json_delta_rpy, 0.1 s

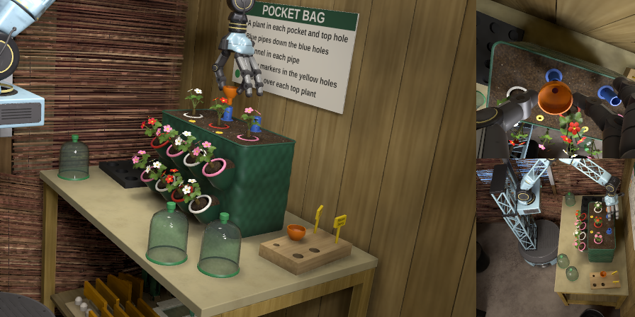R 765 -239 401, 0 -1 -100, 16 -99 1, 49, tips 0 -38 176, 30 95 176, 0 34 178, -30 95 176. Camera -540 -1615 682, 68 68 -27, 72 -68 11

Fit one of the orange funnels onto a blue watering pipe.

{"arm": {"position": {"x": 0.0, "y": -0.1, "z": -2.8}, "grip": 0.23}}
